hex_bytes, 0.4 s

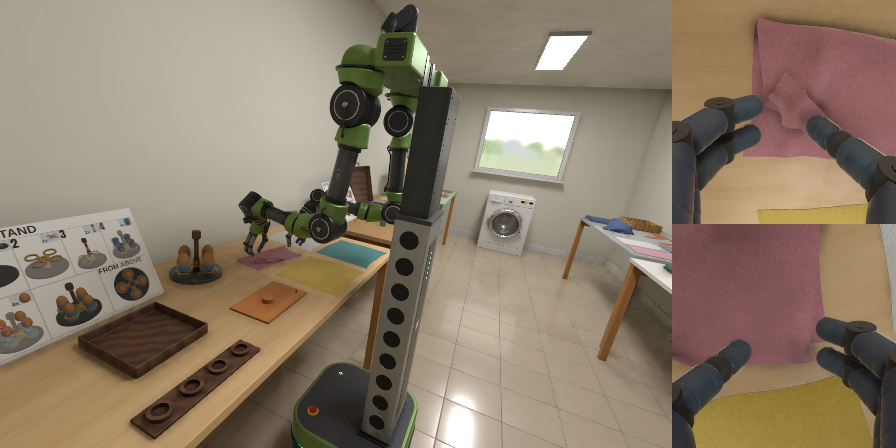R -141 493 1415, -21 97 15, 61 1 79, 44, tips 0 -31 146, 12 30 147, -12 30 147. L -290 497 1270, -15 98 9, 51 0 86, 30, tips 0 24 145, 12 -22 146, -12 -23 146. Base. Camera 1381, 3 26 97, 99 -11 0

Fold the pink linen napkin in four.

8257C57E97EC6DD80BA4680080080080080080080080080085F7F67F680E6857F1C3B800800800800800800800800800800800800
